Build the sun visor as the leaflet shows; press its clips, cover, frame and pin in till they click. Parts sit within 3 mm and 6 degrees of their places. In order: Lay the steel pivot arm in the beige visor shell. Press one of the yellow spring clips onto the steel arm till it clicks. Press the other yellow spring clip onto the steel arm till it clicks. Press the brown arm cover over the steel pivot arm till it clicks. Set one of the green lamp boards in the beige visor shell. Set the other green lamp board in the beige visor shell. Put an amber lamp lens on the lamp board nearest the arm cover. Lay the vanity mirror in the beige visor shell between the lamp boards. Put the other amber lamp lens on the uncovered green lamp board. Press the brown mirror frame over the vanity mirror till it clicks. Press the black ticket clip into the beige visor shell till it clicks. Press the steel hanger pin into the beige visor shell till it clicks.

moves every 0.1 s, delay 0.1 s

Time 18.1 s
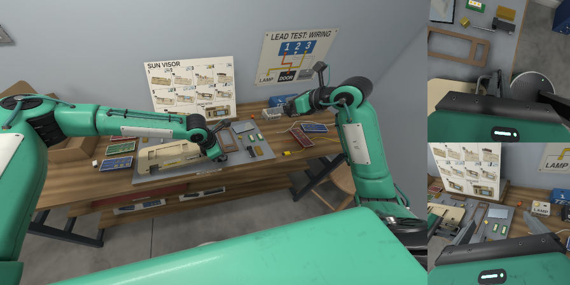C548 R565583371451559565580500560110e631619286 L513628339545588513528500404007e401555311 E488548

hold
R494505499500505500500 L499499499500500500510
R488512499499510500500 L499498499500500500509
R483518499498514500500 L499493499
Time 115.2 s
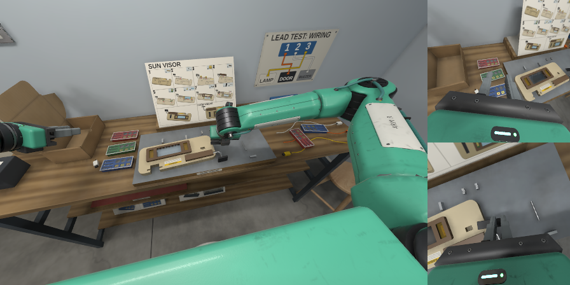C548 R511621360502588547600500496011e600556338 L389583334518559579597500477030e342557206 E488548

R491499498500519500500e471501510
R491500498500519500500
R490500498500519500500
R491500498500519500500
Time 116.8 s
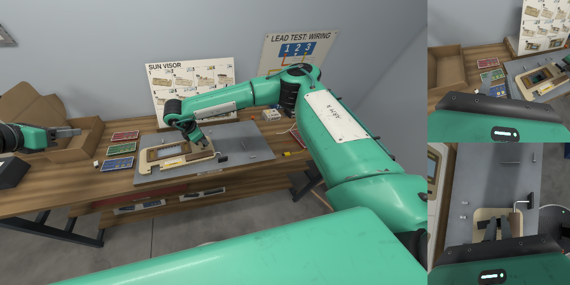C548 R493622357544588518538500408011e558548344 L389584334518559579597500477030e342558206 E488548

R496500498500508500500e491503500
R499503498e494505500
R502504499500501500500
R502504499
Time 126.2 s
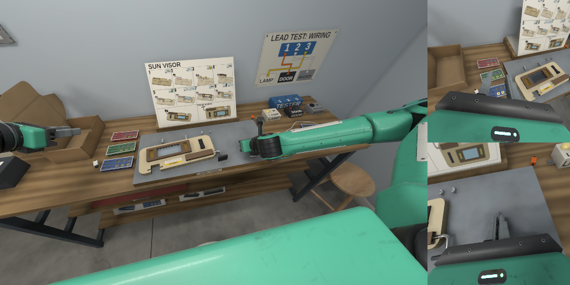C548 R538629365481569570597502525004e634557315 L389583335518559579597500477030e341557206 E488548

R493483497498497498500
R483484494496493496500e490483510
R473488491493488495500e481480516
R466492489491486494500e476481520
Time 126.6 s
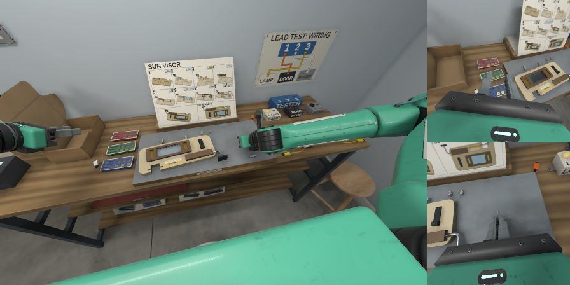C548 R532622363478572565595499532004e630551319 L389583335518559579597500477030e341557206 E488548

R465496487491485493500e470481522
R465497486491484493500e469481521
R465497487491484494500e469481519
R464498486491483494500e465483519
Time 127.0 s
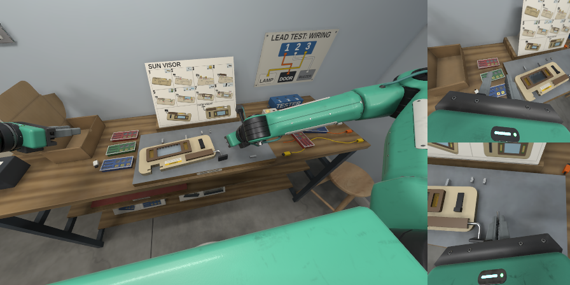C548 R517620358473583549585496553004e617543327 L389583335518559579597500477030e342558206 E488548

R464497486491483494500e464486518
R463497486492483495500e465486516
R462498486493482496500
R462498485494482498500
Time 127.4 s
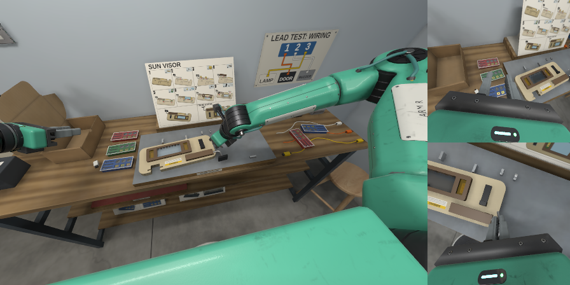C548 R501620353471590531568497573004e602537334 L389583334518559579597500477030e342558206 E488548

R461498485494482500500
R460499484495481501500e469504512
R461500484497481503500e471504510
R461499484498481505500
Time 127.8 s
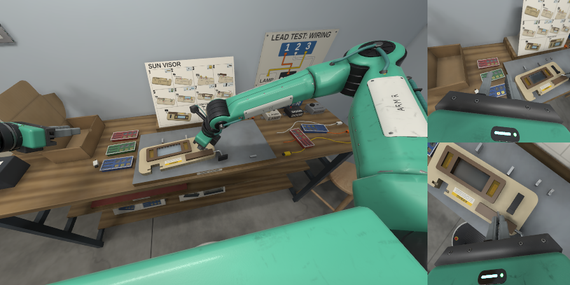C548 R484619346465592516545502589004e589537339 L389583334518559579597500477030e342557206 E488548

R462500484499481507500
R464501485500482509500
R466501485501483510500
R467500485501484511500e484517505
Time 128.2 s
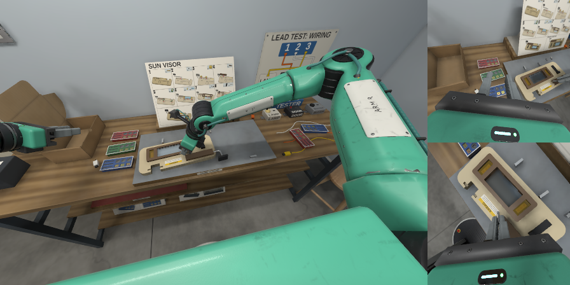C548 R469620341455589505522506597004e582542342 L389583334518559579597500477030e342557206 E488548

R468501485501484512500
R468501486501485512500
R468501485501485512500
R469501485501484512500
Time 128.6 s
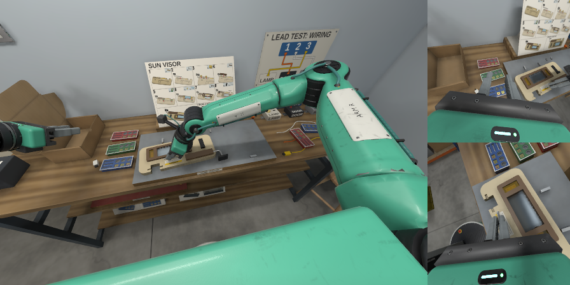C548 R453620334440579492494506600004e574553344 L389583334518559579597500477030e342557206 E488548

R470501486502485512500
R477505488501489510500
R486509492501493506500
R494509496500496503500
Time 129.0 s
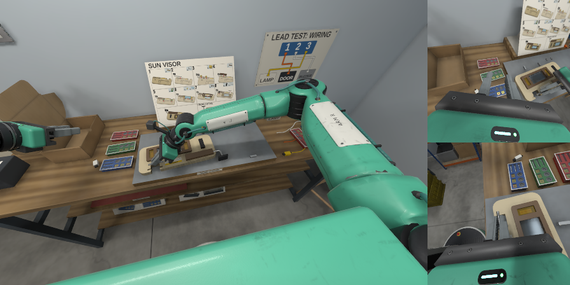C548 R442621329432571482476502597004e570562344 L389583334518559579597500477030e342557206 E488548

R499505498
R501503499500500501500
R501502499
R501502499
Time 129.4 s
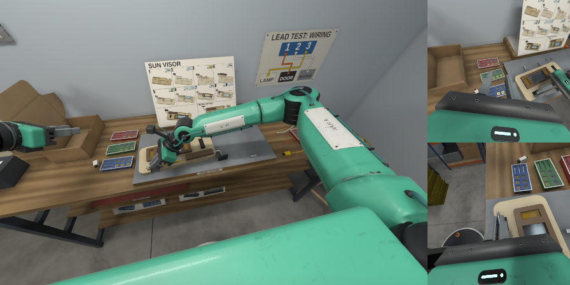C548 R440625328430569479472501596004e569567344 L389583334519559579597500477030e342557206 E488548

hold
hold
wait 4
R502500499501499500500
R503502499502498500500
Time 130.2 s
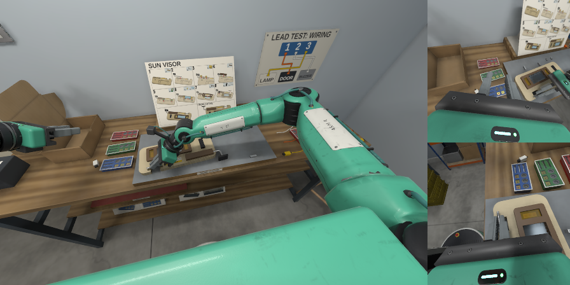C548 R440625328430569479472501596004e569567344 L389583334519559579597500477030e342557206 E488548

R503504499501498501500
R502505499
R501505499
R500505499
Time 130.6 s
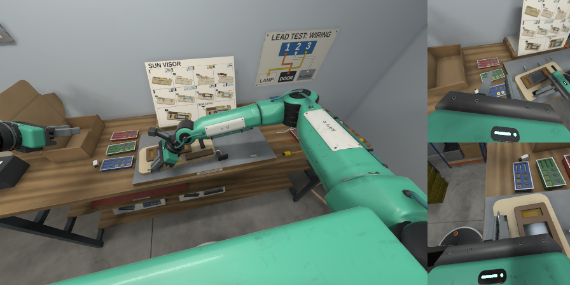C548 R440628328430569479470499595004e569569344 L389583334519559579597500477030e342557206 E488548

R501506499e497500500
R501506499e497500500
R501507499e497502500
R501507499500500499500e498504500
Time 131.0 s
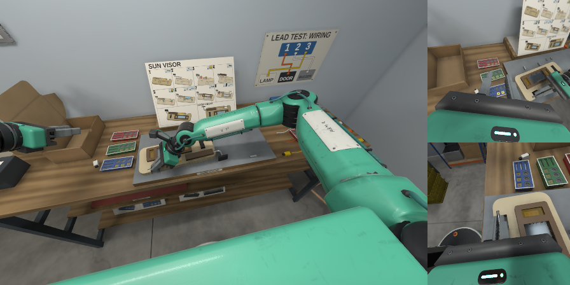C548 R440629329430568479470499595004e569570344 L389583335519559579597500477030e342558207 E488548

Re497504500
hold
R501507499
hold
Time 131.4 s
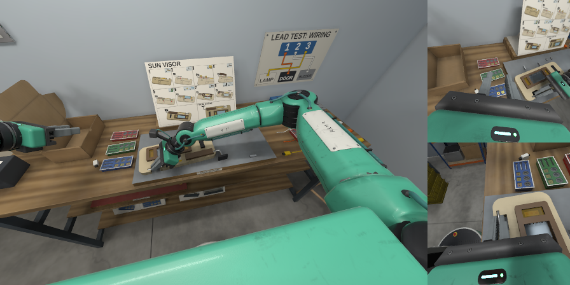C548 R440629329430568479470499596004e569570344 L389582335518559579597500477030e342557207 E488548

hold
R501503499
R501500499500500498512
hold
R501499499
hold
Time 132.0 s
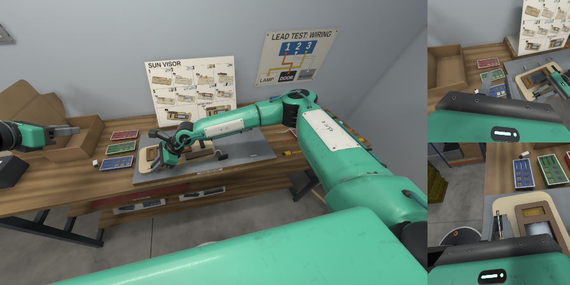C548 R440629328431569479470500595016e569569344 L389582334519559579597500477030e342557206 E488548

hold
R501495499
R502490499
R504485499
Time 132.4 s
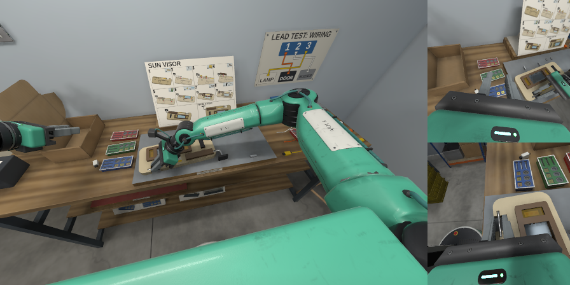C548 R440627328431569479470500596016e569567344 L389582334519559579597500477030e342557206 E488548

R509483500500501501500
R523482501500502501500
R538482501500502501500
R548481501500503502500
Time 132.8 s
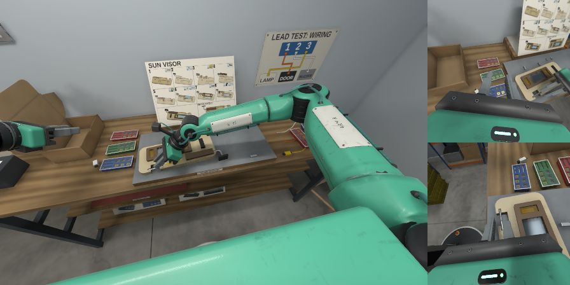C548 R450620329430568480473499596016e580563343 L389582334519559579597500477030e342557206 E488548

R550481502499503502540
R551481502499503502540e554493484
R551482501499503502540e553491481 Le500496502
R550482501499504502528e553493477
